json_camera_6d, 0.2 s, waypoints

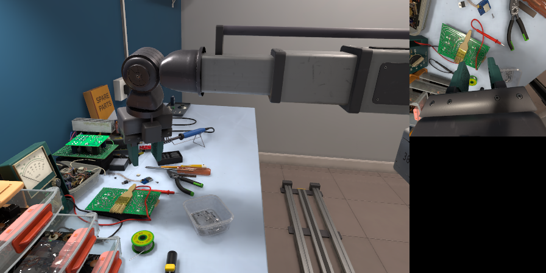R -126 37 591, -11 85 52, 87 -16 46, 38. Camera 378, 2 -93 -36
{"arm": {"position": [-0.126, 0.037, 0.591], "rotation": [-0.475, -0.501, 0.723, 0.873, -0.164, 0.460], "gripper": 0.038}}

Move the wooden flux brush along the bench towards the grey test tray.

{"arm": {"position": [-0.139, 0.035, 0.594], "rotation": [-0.315, -0.560, 0.766, 0.944, -0.104, 0.312], "gripper": 0.038}}
